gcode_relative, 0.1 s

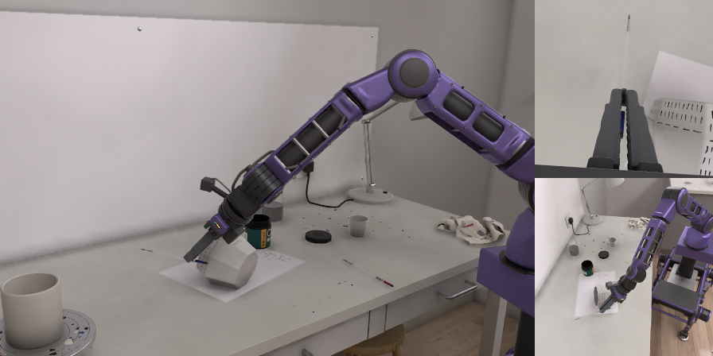R 684 -285 849, 50 -44 -74, -67 -74 -2, 5. Camera 881 804 1312, -31 -92 -25, -95 31 2

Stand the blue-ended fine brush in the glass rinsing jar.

G91 G1 X-6.9 Y-8.0 Z17.4 A1.6 B-1.7 C-2.0 S6.1
